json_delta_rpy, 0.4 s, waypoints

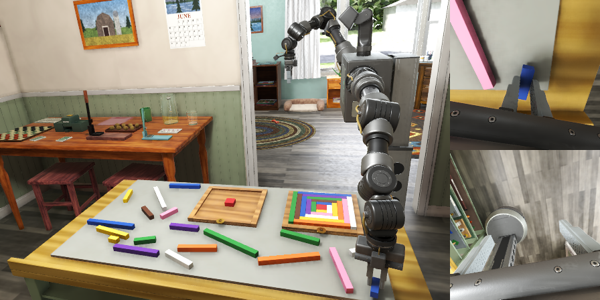R 414 -349 398, 0 0 -100, 0 -100 0, 110. L 88 894 50, 1 0 -100, -97 23 -1, 18. Base. Camera 247 1640 711, 28 -89 -35, -96 -27 -8

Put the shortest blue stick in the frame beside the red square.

{"right": {"position": {"x": 0.0, "y": -0.6, "z": -0.2}}, "left": {"position": {"x": 19.7, "y": -33.9, "z": 20.0}, "rotation": {"roll": 0.0, "pitch": 0.2, "yaw": -6.0}, "grip": 0.10}}
